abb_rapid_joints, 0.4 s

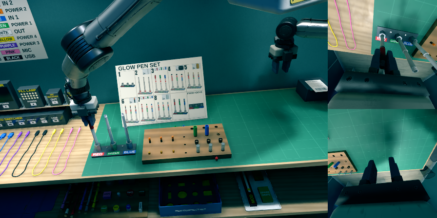R joints -25 32 -19 125 18 -89 55, 210 -260 249, 0 0 -100, -39 -92 0, 32. L joints 33 50 -65 53 74 -53 -28, 447 530 169, 0 0 -100, -47 -88 0, 15. Torso joints 704. Base. Camera -465 608 770, 75 -34 -56, -47 -88 -9
T_ROB_R: MoveAbsJ [-25.4,31.6,-18.7,125.0,18.1,-89.2,54.5], vmax, fine, tool0;
T_ROB_R: g_MoveTo 32.4;
T_ROB_L: MoveAbsJ [32.8,49.6,-64.8,52.6,74.0,-52.5,-27.8], vmax, fine, tool0;
T_ROB_L: g_MoveTo 15.3;
Set_torso [704.1];
Set_base [0.0,0.0,0.0];

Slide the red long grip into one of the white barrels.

T_ROB_L: MoveAbsJ [32.7,49.0,-64.8,51.5,74.0,-52.1,-28.2], vmax, fine, tool0;
T_ROB_L: g_MoveTo 32.3;
Set_base [-0.1,-0.1,0.0];
